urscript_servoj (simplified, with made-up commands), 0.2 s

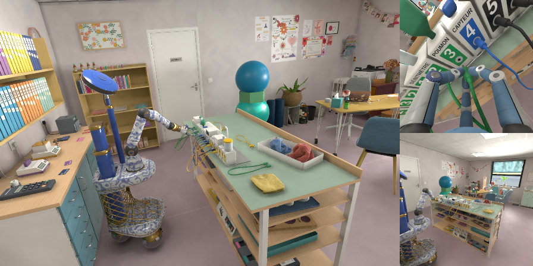R joints 0 22 30 115 -116 38 -72, 646 153 907, 89 -7 -45, -45 -28 -85, 9, tips 0 -12 145, 11 6 145, -12 6 145. Torso joints 354. Base. Camera 297 -1755 1660, 19 91 -36, 97 -24 -8
servoj([0.0073, 0.3760, 0.5280, 2.0117, -2.0187, 0.6664, -1.2561])
rq_move(238)
set_thumb([0.000, -0.012, 0.145])
set_index([0.011, 0.006, 0.145])
set_middle([-0.012, 0.006, 0.145])
set_torso([0.354])
set_base([0.000, 0.000, 0.0000])

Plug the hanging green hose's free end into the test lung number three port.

servoj([0.0270, 0.4049, 0.5308, 2.0290, -2.1926, 0.7016, -1.1212])
rq_move(220)
set_thumb([0.000, 0.011, 0.130])
set_index([-0.019, -0.010, 0.121])
set_middle([0.018, -0.010, 0.120])
set_base([0.000, 0.000, -0.0002])
